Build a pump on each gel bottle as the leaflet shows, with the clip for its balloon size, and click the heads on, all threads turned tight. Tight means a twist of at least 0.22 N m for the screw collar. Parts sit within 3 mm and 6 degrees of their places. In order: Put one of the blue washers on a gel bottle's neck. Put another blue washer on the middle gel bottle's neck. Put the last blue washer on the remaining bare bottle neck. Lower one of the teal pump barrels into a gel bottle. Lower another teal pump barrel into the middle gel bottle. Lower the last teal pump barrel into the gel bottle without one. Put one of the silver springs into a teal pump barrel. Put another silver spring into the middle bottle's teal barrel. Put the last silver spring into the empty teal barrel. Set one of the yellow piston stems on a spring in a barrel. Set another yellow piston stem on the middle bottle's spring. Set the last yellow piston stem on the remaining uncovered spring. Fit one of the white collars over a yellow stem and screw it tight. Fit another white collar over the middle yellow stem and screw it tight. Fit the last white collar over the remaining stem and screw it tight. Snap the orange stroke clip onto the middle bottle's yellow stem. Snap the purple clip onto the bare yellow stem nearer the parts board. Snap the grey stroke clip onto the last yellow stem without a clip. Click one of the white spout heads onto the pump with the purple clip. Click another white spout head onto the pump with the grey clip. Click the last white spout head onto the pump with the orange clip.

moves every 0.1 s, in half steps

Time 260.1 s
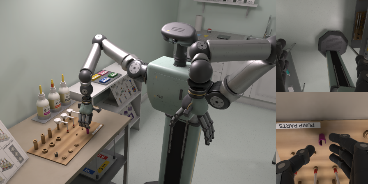C526 R432715572499600497469497405027t500477645i523522647m500522647r477521647e445603636 L552628440500600500418500557126t500576645i523426647m500426647r477426647e624556465

R503500499499506502500
R503504499499512502500
R503508499500520500500
R504510500500528500500
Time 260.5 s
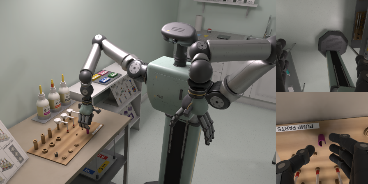C526 R432716572499600497461497408027t500477645i523522647m500522647r477521647e444604635 L552628440500600500418500557126t500576645i523426647m500426647r477426647e624556465

R504512500500528500500
R503512499500524500500
R502512501499516502500
R502514501t500503500i500498500m500497500r500498500
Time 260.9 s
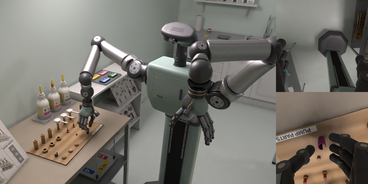C526 R432719572498600497446497416027t500477645i523522647m500522647r477521647e443605635 L552628440500600500418500557126t500576645i523426647m500426647r477426647e624556465

R503516502t500506500i500495500m500494500r500494500
R503514499
R502508501t500506500i500495500m500494500r500494500
R502502501t500505500i500495500m500495500r500496500
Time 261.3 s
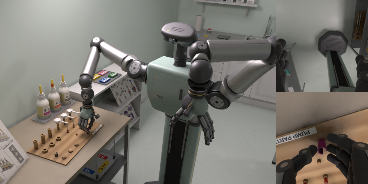C526 R432722572497600497445496417016t500482645i523517647m500516647r477515647e442607634 L552628440500600500418500557126t500576645i523426647m500426647r477426647e624556465

Rt500502499i500499500m500498499r500499499
Rt500504498i500499499m500497498r500499499
Rr500499499
Rt500505499i500499500m500495499r500498500
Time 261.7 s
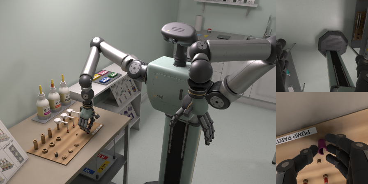C526 R432722572497600497445496417014t500484645i523514646m500516647r477513646e442607634 L552628440500600500418500557126t500576645i523426647m500426647r477426647e624556465

R502496501t500504499
R502486501501500498500
R499472502499498497500m500494498
R482456510500486500500
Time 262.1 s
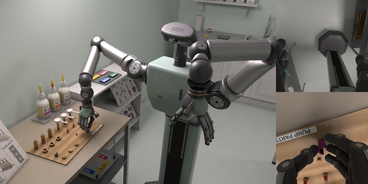C526 R431720572499600497445497416013t500485645i523514646m500516647r477512646e443605635 L552628440500600500418500557126t500576645i523426647m500426647r477426647e624556465

R465442521500472500500
R447434531500454500500
R436436539500440500500e530468515
R430438540502434501500
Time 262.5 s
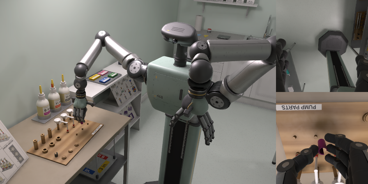C526 R420706578500600496475496403013t500485645i523514646m500516647r477512646e450597638 L552628440500600500418500557126t500576645i523426647m500426647r477426647e624556465

R429440542502430501500
R429440542502426501500
R429440542502424501500
R429440542502422501500
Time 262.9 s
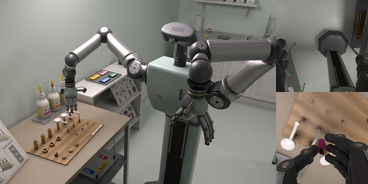C526 R404693588501600497530497405013t500485645i523514646m500516647r477512646e452591637 L552628440500600500418500557126t500576645i523426647m500426647r477426647e624556465

R431440543500422500500
R432442541500422500500
R429442542502420501500
R429444542502420501500
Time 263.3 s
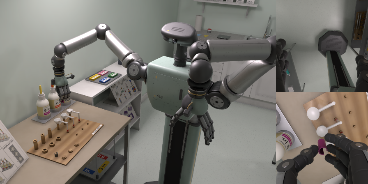C526 R387681597504600498579496438013t500485645i523514646m500516647r477512646e449584629 L552628440500600500418500557126t500576645i523426647m500426647r477426647e624556465

R427444541501422503500
R427442541501424503500
R426444543502426501500
R425448542500428500500
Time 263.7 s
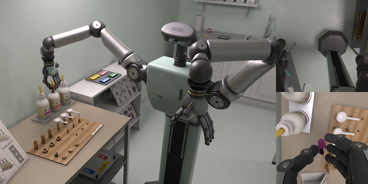C526 R371669606504600500599496491013t500485645i523514646m500516647r477512646e443578613 L552628440500600500418500557126t500576645i523426647m500426647r477426647e625556465

R423450541499434502500
R427456538501444503500
R436464534501454503500
R455478525499474502500
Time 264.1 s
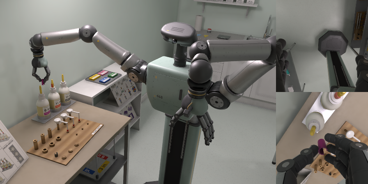C526 R354659614504600502594496534013t500485645i523514646m500516647r477512646e434582596 L552628439500600500418500557126t500576645i523426647m500426647r477426647e625556465

R474488517
R490494508
R501496503501500503500
hold
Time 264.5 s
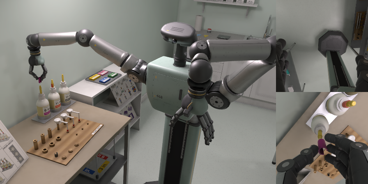C526 R350658616503600501593496538013t500485645i523514646m500516647r477512646e431586595 L552628440500600500418500557126t500576645i523426647m500426647r477426647e625556465

hold
hold
hold
R500504500500502496500
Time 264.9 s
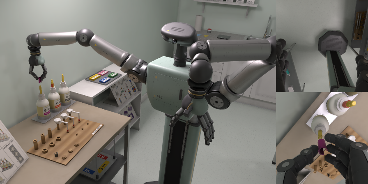C526 R350658616503600502593497538013t500485645i523514646m500516647r477512646e431586595 L552628440500600500418500557126t500576645i523426647m500426647r477426647e625556465

R500508500502502489500
R500512500
R500512500501502498500
R501512498500502500500
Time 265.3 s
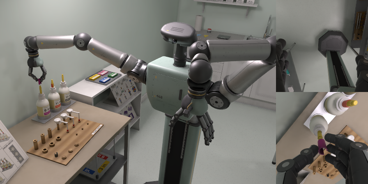C526 R349661616508600503593492536013t500485645i523514646m500516647r477512646e428591592 L552628439500600500418500557126t500576645i523426647m500426647r477426647e625556465

R503512499500502500500
R503514499
R503518499
R503518499
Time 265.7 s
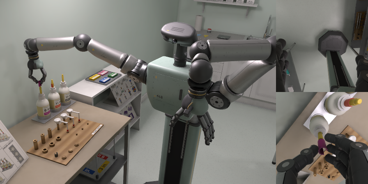C526 R349665615508600503593491535013t500485645i523514646m500516647r477512646e427593592 L552628440500600500418500557126t500576645i523426647m500426647r477426647e625556465

R502520501
R503526502
R506534501
R506536501
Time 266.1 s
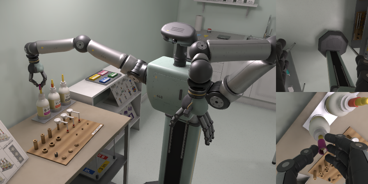C526 R349670615508600503593491536013t500485645i523514646m500516647r477512646e427595594 L552628440500600500418500557126t500576645i523426647m500426647r477426647e625556465

R503532502
R503526502
R504516500
R504506500
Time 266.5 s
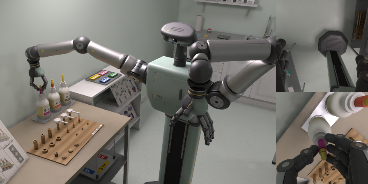C526 R349677616508600503593491535013t500485645i523514646m500516647r477512646e426596595 L552628440500600500418500557126t500576645i523426647m500426647r477426647e625556465

hold
hold
hold
Rt500502500
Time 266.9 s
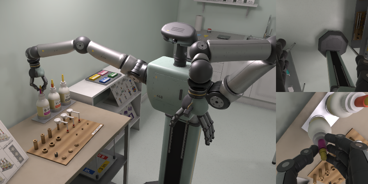C526 R349677616508600503593492535013t500485645i523514646m500516647r477512646e426597595 L552628440500600500418500557126t500576645i523426647m500426647r477426647e625556465

Rt500501500m500498500
Rt500499500m500501500
Ri500501500r500501500
Rt500499500i500502500m500501500r500502500
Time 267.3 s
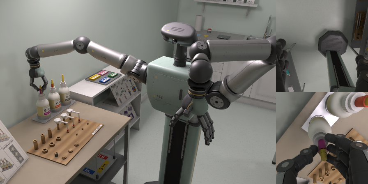C526 R349678616508600503593491535015t500484645i523514646m500517647r477512646e426597595 L552628440500600500418500557126t500576645i523426647m500426647r477426647e625556465

Rt500499500m500501500
Rt500496500i500504500m500503500r500504500
Rt500494499i500506500m500505499r500507500
Ri500505500m500503499r500507500
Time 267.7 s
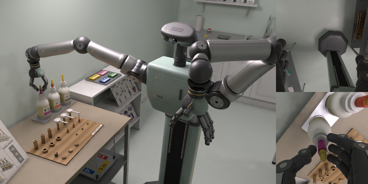C526 R349678616508600503593491535023t500480645i523519646m500520647r477517646e426597595 L552628440500600500418500557126t500576645i523426647m500426647r477426647e625556465

Rt500497500
R503496499
R504484500499500506500
R504470500497500510500
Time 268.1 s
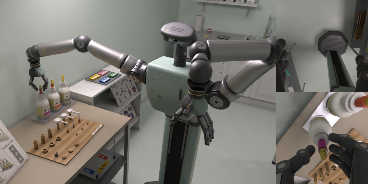C526 R349676616505600502593494536025t500478645i523521646m500521646r477521646e427595596 L552628440500600500418500557126t500576645i523426647m500426647r477426647e625556465

R506454501
R505446499
R511456485
R516474468502502501500t500499500r500501500
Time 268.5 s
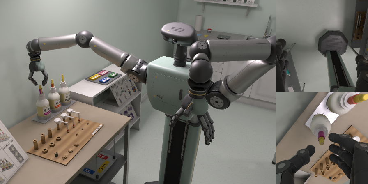C526 R350667613504600501593496535025t500478645i523521646m500521646r477521646e430589596 L552628440500600500418500557126t500576645i523426647m500426647r477426647e625556465

R530492446500504500500
R542508425500506500500
R548524414500508500500
R547532412500508500500
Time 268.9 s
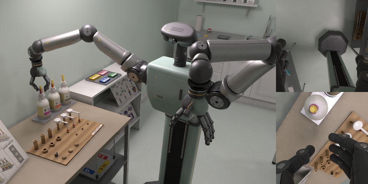C526 R358670597503600501595496530026t500477645i523521646m500521646r477522646e435581597 L552628440500600500418500557126t500576645i523426647m500426647r477426647e625556465

R544542412500510500500
R543546414498510499500
R544550417498510499500
R546550418500510500500
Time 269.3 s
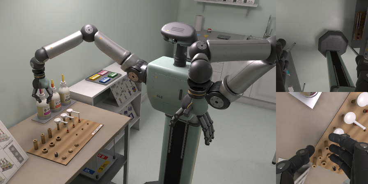C526 R368681578504600501597496523026t500477645i523521646m500521646r477522646e435581600 L552628440500600500418500557126t500576645i523426647m500426647r477426647e624556465

R546552418499510502500
R544554417497510501500
R543552419498510499500
R542552420500510500500
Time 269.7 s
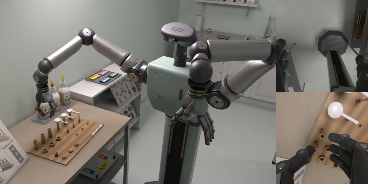C526 R377694560504600501599496515026t500477645i523521646m500521646r477522646e432585598 L552628440500600500418500557126t500576645i523426647m500426647r477426647e625556465

R542552420500510500500
R545552420498512499500
R543550419497510501500
R544548417499510502500
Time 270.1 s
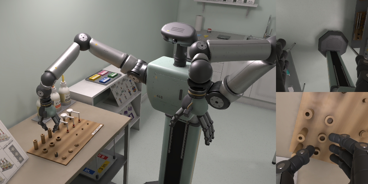C526 R386706541504600501600496507026t500477645i523521646m500521646r477522646e428591590 L552628440500600500418500557126t500576645i523426647m500426647r477426647e625556465

R546546413499510502500
R545542415498508499500
R543536419498506499500
R539530430497506501500
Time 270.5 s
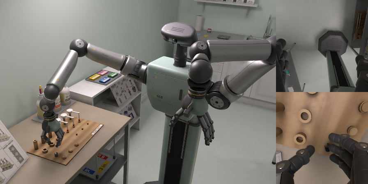C526 R394715525504600501600496502026t500477645i523521646m500521646r477522646e425595576 L552628439500600500418500557126t500576645i523426647m500426647r477426647e625556465

R529522450
R516514472
R509504489500500500500
R503500499
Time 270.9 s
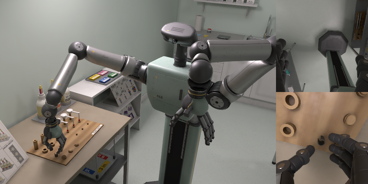C526 R398719517503600500600497500026t500477645i523521646m500521646r477522646e425597569 L552628440500600500418500557126t500576645i523426647m500426647r477426647e625556465

hold
hold
R501508503
R501520503498500499500
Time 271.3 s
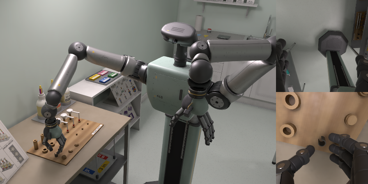C526 R398720518504600500600496500026t500477645i523521646m500521646r477522646e425598569 L552628440500600500418500557126t500576645i523426647m500426647r477426647e625556465

R501524503
R501524503t500502500i500499500m500499500r500499500
R502520501t500505500i500496500m500496500r500496500
R502518501t500505500
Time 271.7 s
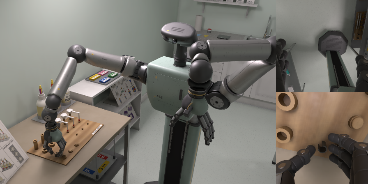C526 R398725518504600500600496500022t500479645i523519646m500519646r477520646e424601568 L552628440500600500418500557126t500576645i523426647m500426647r477426647e625556465

Rt500505500i500496500m500496500r500496500
R502502501t500505500i500496500m500496500r500496500
Rt500504500i500496500m500496500r500496500
Rt500503500i500496500m500496500r500496500
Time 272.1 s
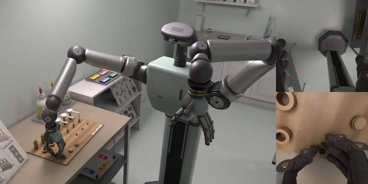C526 R397726518504600500600496500014t500484645i523515646m500516647r477515646e424602567 L552628440500600500418500557126t500576645i523426647m500426647r477426647e625556465

Rt500502499i500500499m500499500r500501500
Rt500504498i500500499m500498499r500501500
Ri500501500
R503496502t500505499i500499501m500496499r500498500
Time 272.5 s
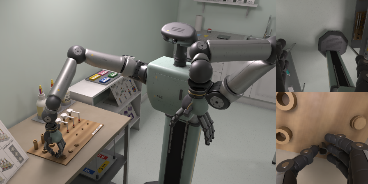C526 R398726518504600500600496500014t500485644i523514646m500517647r477515646e424602567 L552628440500600500418500557126t500576645i523426647m500426647r477426647e625556465

R503486502t500504499i500499500
R500472507501500503500m500495499
R496456526501508503500m500494498
R493446552500518500500i500499500
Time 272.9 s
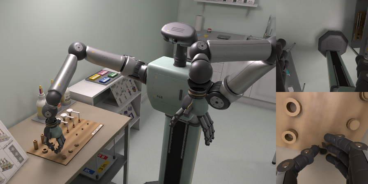C526 R397719521503600500600497496013t500486644i523513646m500517647r477513646e424598572 L552628439500600500418500557126t500576645i523426647m500426647r477426647e625556465

R490448576500530500500
R488450592500540500500e506494601
R486454596500546500500
R486456599501550498500
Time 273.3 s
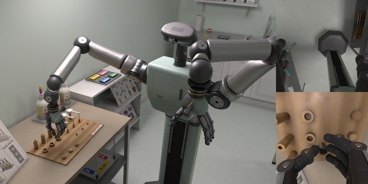C526 R394709541503600498594497465013t500486644i523512646m500516647r477513646e426597594 L552628440500600500418500557126t500576645i523426647m500426647r477426647e625556465

R486460596503550499500
R488462592503550499500
R490462589502550501500e527504572
R489464586502548501500e534470548
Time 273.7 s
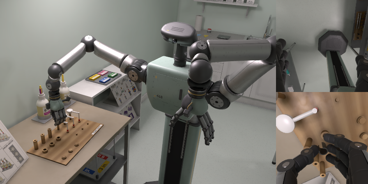C526 R391702558502600497577496437013t500486644i523512646m500516647r477513646e431600614 L552628440500600500418500557126t500576645i523426647m500426647r477426647e625556465

R489460591503552499500e539454537
R488458595501556498500e540462539
R487458597500558500500e540470542
R486458599500558500500
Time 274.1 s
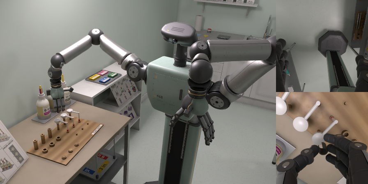C526 R387693581501600497539496408013t500486644i523512646m500516647r477513646e441591624 L552628440500600500418500557126t500576645i523426647m500426647r477426647e625556465

R486458599501560498500
R485458600503560499500
R487458597502558501500
R487456597500558500500
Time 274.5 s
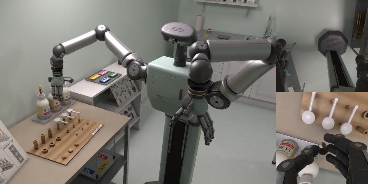C526 R383683603500600497494497400013t500486644i523512646m500516647r477513646e449587631 L552628440500600500418500557126t500576645i523426647m500426647r477426647e624556465

R487458597500558500500
R487458597500558500500
R486456599501558498500t500502500m500494498
R485458598501556498500
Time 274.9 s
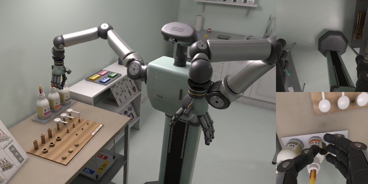C526 R380674625499600497452497413013t500485645i523512646m500516647r477513646e454585634 L552628440500600500418500557126t500576645i523426647m500426647r477426647e624556465

R486460596502554501500e497488489
R486460596502550501500e493484480
R484458599500550500500e479496476
R482462598500548500500e468508472
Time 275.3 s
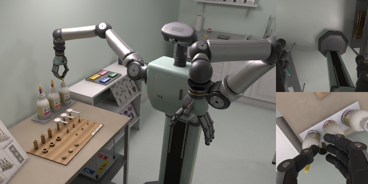C526 R376666646498600497422497438013t500485645i523512646m500516647r477513646e452583631 L552628440500600500418500557126t500576645i523426647m500426647r477426647e624556465

R483468597500544500500e460512465
R484474590502536501500t500504499m500494498r500499500e453524465
R488482572502522501500e456534472
R493492547e469530482
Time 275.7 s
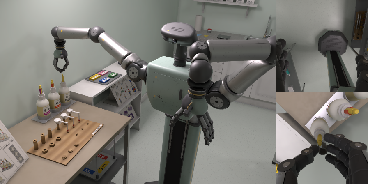C526 R372661664498600498410497456013t500485645i523512646m500516647r477513646e443588624 L552628440500600500418500557126t500576645i523426647m500426647r477426647e624556465

R497498524502502501500e483518493
R501500510e492508498
Re498502499
R504498500
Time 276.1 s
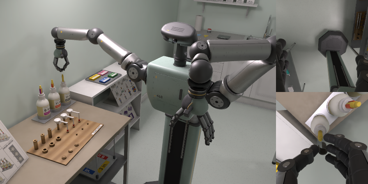C526 R371661666497600499410497457013t500485645i523512646m500516647r477513646e441590623 L552628440500600500418500557126t500576645i523426647m500426647r477426647e625556465

hold
R504502500502500501500
R505510499502500504500
R509514496504500505500
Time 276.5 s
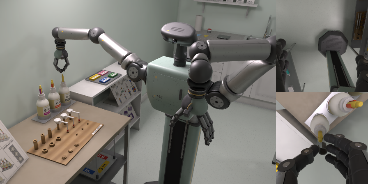C526 R372663666496600500410496457013t500485645i523512646m500516647r477513646e443590625 L552628440500600500418500557126t500576645i523426647m500426647r477426647e624556465

R511516497
R509518496
R505522499
R503520499
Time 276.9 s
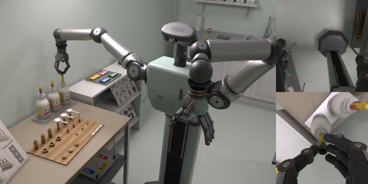C526 R373668665495600501410496457013t500485645i523512646m500516647r477513646e445590629 L552628440500600500418500557126t500576645i523426647m500426647r477426647e624556465

R503518499
R504522500
R504530500
R502538501
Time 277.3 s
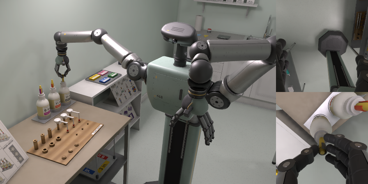C526 R373674665495600501410496457011t500486645i523512646m500515646r477513646e446592632 L552628440500600500418500557126t500576645i523426647m500426647r477426647e624556465

R502536501
R502528501t500504499i500499500
R503520499
R504512500t500503499
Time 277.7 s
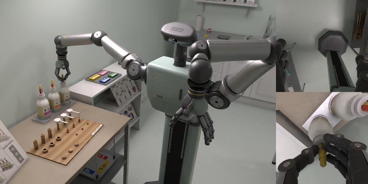C526 R372680665495600501410496457010t500486645i523512646m500514646r477513646e446596633 L552628440500600500418500557126t500576645i523426647m500426647r477426647e624556465

Rt500502499i500501500m500498499r500501500
Rt500501499
hold
Rt500503499m500495499
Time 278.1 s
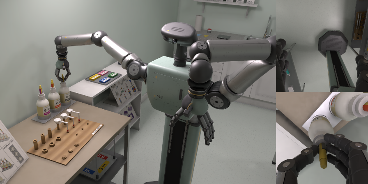C526 R373681665495600501410496457012t500485645i523512646m500515646r477513646e446596634 L552628440500600500418500557126t500576645i523426647m500426647r477426647e624556465

Rt500505498i500499500r500499500
hold
R504496500
Rm500494498
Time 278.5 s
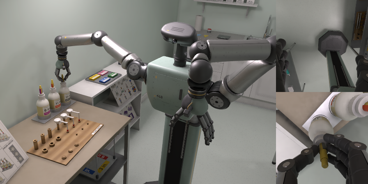C526 R373681665495600501410496457013t500486645i523512646m500516647r477512646e446596634 L552628440500600500418500557126t500576645i523426647m500426647r477426647e624556465

hold
hold
Rt500503499m500495499
Rt500501500m500498500
Rt500499500m500501500
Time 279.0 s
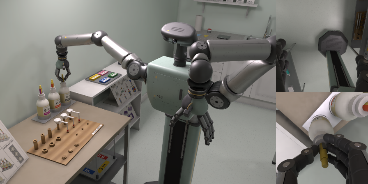C526 R373681665495600501410496457014t500485645i523511646m500517648r477512646e446596634 L552628440500600500418500557126t500576645i523426647m500426647r477426647e624556465

Ri500501500r500501500
Rt500499500i500502500m500501500r500502500
Rt500499500
Rt500497500i500504500m500503500r500504500
